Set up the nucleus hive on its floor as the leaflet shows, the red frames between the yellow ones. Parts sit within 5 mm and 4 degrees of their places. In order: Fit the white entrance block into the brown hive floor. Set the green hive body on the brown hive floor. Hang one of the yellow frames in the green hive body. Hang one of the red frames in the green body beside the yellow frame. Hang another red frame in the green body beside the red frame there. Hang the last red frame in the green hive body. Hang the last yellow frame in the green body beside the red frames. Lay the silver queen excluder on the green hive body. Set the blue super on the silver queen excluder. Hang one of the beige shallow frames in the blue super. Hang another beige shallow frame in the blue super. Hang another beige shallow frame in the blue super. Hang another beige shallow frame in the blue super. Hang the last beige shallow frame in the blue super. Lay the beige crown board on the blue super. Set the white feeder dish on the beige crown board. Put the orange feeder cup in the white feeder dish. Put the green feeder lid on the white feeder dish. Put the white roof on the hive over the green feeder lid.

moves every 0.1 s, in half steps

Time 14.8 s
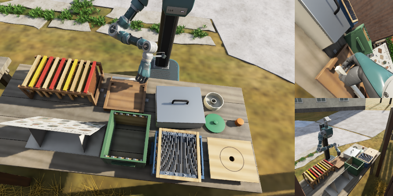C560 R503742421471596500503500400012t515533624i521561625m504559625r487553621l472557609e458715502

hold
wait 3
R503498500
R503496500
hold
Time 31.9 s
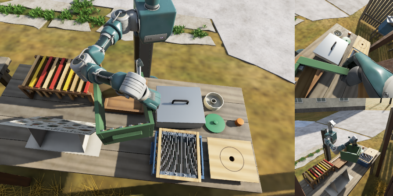C560 R507674345476594523597525499012t511534624i520558624m504564626r488567622l472567610e438658377

Rt513528488i500491496r500491497l498492499 B493500494
B480499485
B465499473
B452499463
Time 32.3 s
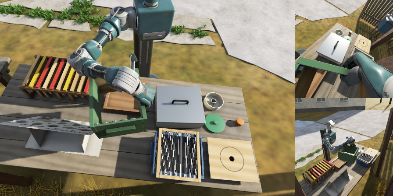C560 R500674351476594524597526496013t511534624i521559624m504564626r487568623l472568610e433658387

Rt514528489i499490497l498490498 B443499455
B437499451
B434499449
B435499450
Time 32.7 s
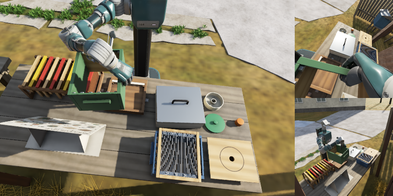C560 R475674383480594527595525482013t512534624i520559625m504565626r487568623l472568610e416658422

Rt514528488l497491499 B440499453
B449499459
B460499468
B473499479
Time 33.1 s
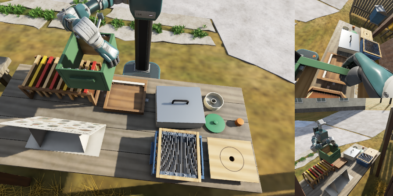C560 R460674407484594529592525471013t513534624i520559625m504565626r487568623l472568610e405658455

Rt514528488m501487494l498490498 B487500490
hold
hold
hold
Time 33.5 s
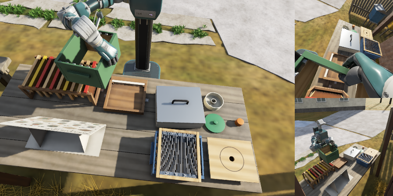C560 R459674408484594530592526470013t520535624i520563626m505564626r487564621l471561609e404658460

Rt509527489i500486495
Rt502523490i500480492m500486494l502498500
R503492503501502510500t498520492i500476491m500485494r500498500
Rt495520492m500487494
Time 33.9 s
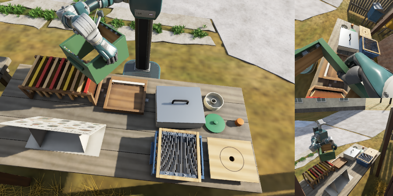C560 R459674409483594528590526467011t526538623i521566626m504563625r488558620l472558608e403658461

hold
R504494502505498506500t495521492i499477492m501488495r500499500
hold
R506492498500506503500t497524490i499482493
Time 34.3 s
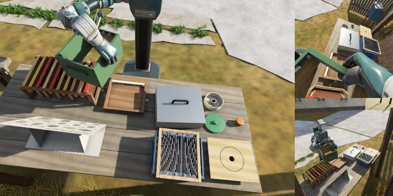C560 R459674409483594529591527468013t520535624i520562626m504563625r487562621l472558609e403658460

R511494483498518504500
R516498469501528504500
R521500459502536506500
R522504455504540507500t497524490r501496499
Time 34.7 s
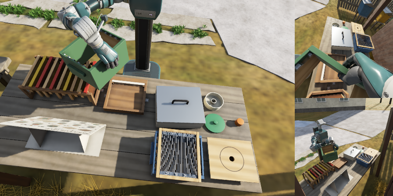C560 R462675402490595530582525449013t520535624i521563625m504563625r487561621l472558609e405658459

R521506456504542507500
R521508456504540505500
R521510456504540505500t496524490r501495498
R521514456505540506500
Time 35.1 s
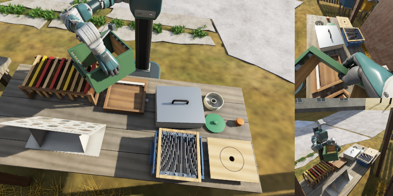C560 R466678392500594533565526428013t519535624i521563625m504563625r488561621l472558609e408658457

R521518456505542506500
R521524456504542505500
R522532458504540505500e526502484
R522540458505540506500t496524490i500483494l501500500
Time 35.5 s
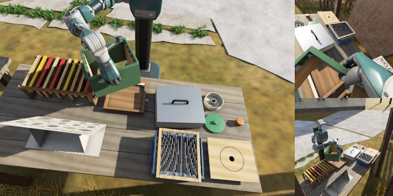C560 R470685383509594532541526413013t518535624i521563625m504563625r488561621l472558609e412659454

R522552458507540505500
R521568459505538503500
R517588465505534503500e528534487
R514596473505528503500e525540492
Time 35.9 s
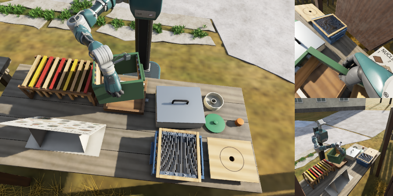C560 R474701374516594530517527405013t517535624i522563625m505563625r488562621l473558609e416664451

R508596485507518502500e522536492
R506582495507508502500e517536499
R502560499e516526497
R501534502e513514497
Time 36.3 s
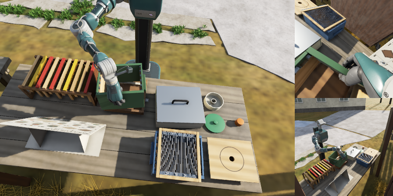C560 R475718372518594529511527404013t516535624i522563625m505564625r488562621l473558609e418672452

R501512502e510502497
Re512498495
hold
hold
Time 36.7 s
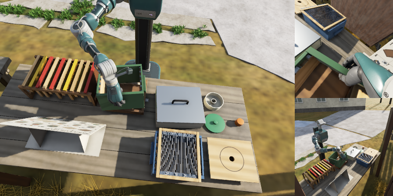C560 R475719372518594529512527404013t516535624i522562625m505563625r488562621l473558609e418673452

R503494503508500501500
R501492502510500499500
R501492502t497523491i498484494
R501492502508500501500
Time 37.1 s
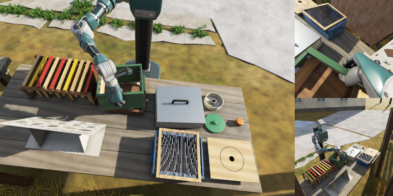C560 R475719372519594530512528405013t516535624i521563625m505564625r488562621l473558609e418673452

hold
hold
hold
R501492504508500501500
R500492503
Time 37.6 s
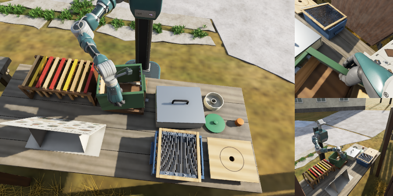C560 R475719372519593531512529405013t515535624i521563625m505564625r488562621l473558609e419673451

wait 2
R500494503
hold
R500494503507502502500
R506492501509508505500
R509492498512518508500r500493497l499500500
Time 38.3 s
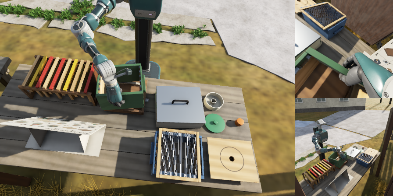C560 R475719372519593531510530405013t515535624i521562625m505564625r488562621l473559609e419673451

R510492497515524508500
R510494497515524508500
R506492498512516505500
R504492502508506504500
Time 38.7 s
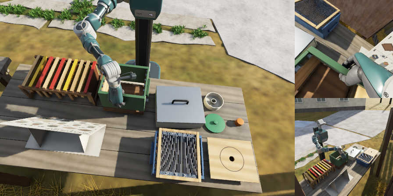C560 R477719371519592533494535407013t515535624i521563625m504564625r488562620l472559609e423671449

R500492503
hold
hold
R503494503507500499500
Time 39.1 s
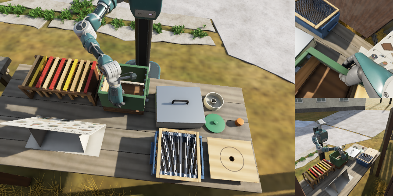C560 R477719371519592533494535406013t515535624i521563625m504564625r487562620l472559609e423671448

hold
hold
R501510502507498499500
R503526500506496498500
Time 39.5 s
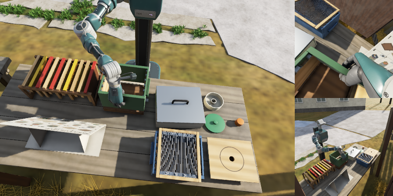C560 R477720371519592533495535407013t515535624i521563625m504563625r487562620l472559609e423672449

R501534502502498499500
R503524503498500501500e494510508
R501510504501500502500e494502505
Re498502501
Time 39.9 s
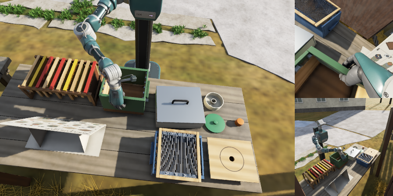C560 R477726371519593531496532405012t514535624i521562625m505563625r488561620l472559609e422674449

Rt500523491m500489495r501495498l501499500
hold
R501500502503500500500
hold
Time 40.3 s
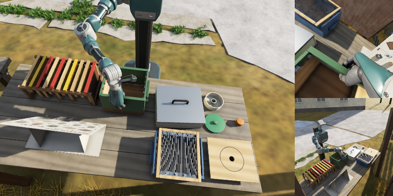C560 R477726371519593532496533406013t515535624i521562625m504562625r488561620l473558609e423674449

R501494502507500499500
hold
hold
R501494502
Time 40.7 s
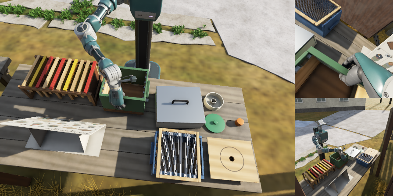C560 R477725371519593533496534406013t515535624i521562625m504563625r488561620l473558609e423674449

hold
R501492502507500499500
hold
hold
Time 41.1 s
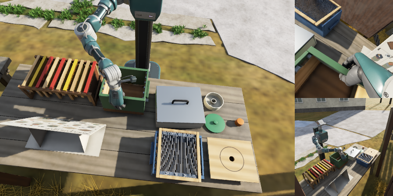C560 R477725371519592533496535406013t515535624i521562625m504563625r488561620l473558609e423674449

hold
R503500503498500501500t500517494i500488496m500491496r500497499
R501502504496500501500t500506498i500496499m500497499r500499500
R501504504496500501500t500499500i500501500m500501500r500501500l500501500
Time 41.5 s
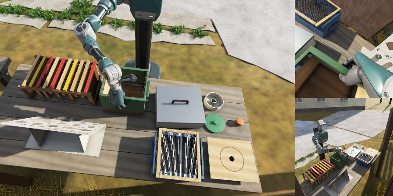C560 R477726371519593530496532405013t515535624i521562625m504562625r488561620l473558609e422674449

R501506504t500499500i500502500m500502500r500501500l500502500
Rt500498500i500502500m500503500r500502500l500503500
Rt500498500i500503500m500503500r500503500l500503500
Rt500493500i500506500m500506500r500506500l500507500
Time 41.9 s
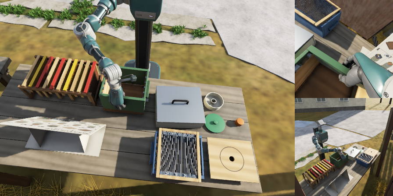C560 R477726371519594530496531405019t515532624i521565625m504566625r488563620l473561609e422675450

Rt500489500i500507500m500506500r500508501l499513500
Ri500505500l500510500
Rt500495500i500502500l500507500
R501494502t500499500
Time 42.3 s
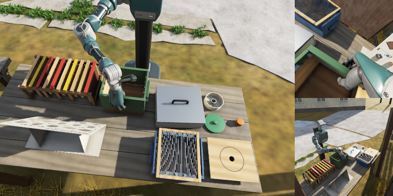C560 R477726371519594530496531405035t515522624i521571625m504571625r488571621l473572609e422675449

R501482502t500501500
R501464502
R501446502
R503438503r500501501
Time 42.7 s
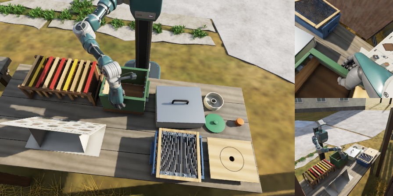C560 R477720371519594530496531405034t515522624i521571625m504571625r488571621l473573609e421672449

R504444502
R504458502
R501476502
R501490502
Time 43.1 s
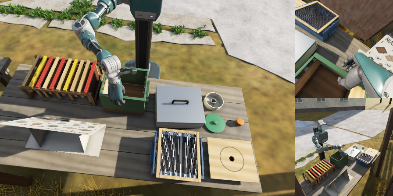C560 R477711371518594530496531405034t515522624i521571625m504571625r488572622l473573609e422669449

hold
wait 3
Rt500499501i500502501m500499500
Rt500492502i499510502m500491496r500495498l500499500
Rt500480502i497522501m501479479r501478485l502486496
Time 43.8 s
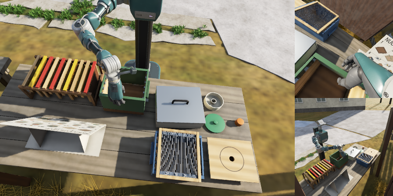C560 R477711371518594530496531405039t515518625i520578627m504566623r488569621l473573609e422668449

Rt500471499i495528498m502473459r502468463l506469481
Rt500473497i495524496m502481459r502475453l506468463
Rm501493475r501490461l504481458
Rm501500488r501499483l501495472
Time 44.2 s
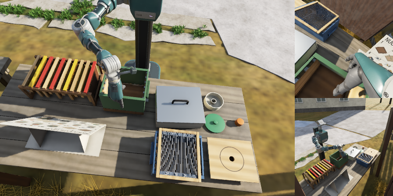C560 R477711371518594530496531405070t515489623i515605624m506543579r490540571l479538568e422668449

Rm500501494l500500486
Rr500500498
R498484504499498498500t500505501i500488502r500501496l500501497
R491458508499496498500t500511501i500482502
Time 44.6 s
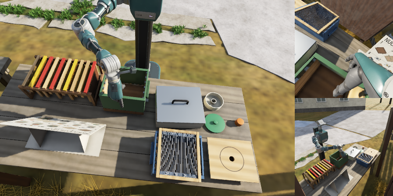C560 R476710371519594530497531405066t515490624i515599625m506544574r490540567l479539560e421668449

R465446521494482499500t500512501i500483501e463474518
R430456541490462498500t500513500i500488500
R397476558487448497500t500512500i500488500
R385494565486442496500t500513500i500487500
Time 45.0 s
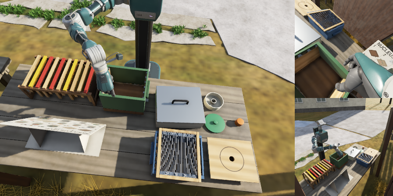C560 R464702378513595528518525405044t515505624i515583625m506544574r490541566l479539559e408666457

R389502564486438496500t500513500i500488500
R392504561486436496500t500511500i500488500
R394504560485436497500t501510500i500495500
R392506561485438497500t501509500i500495500
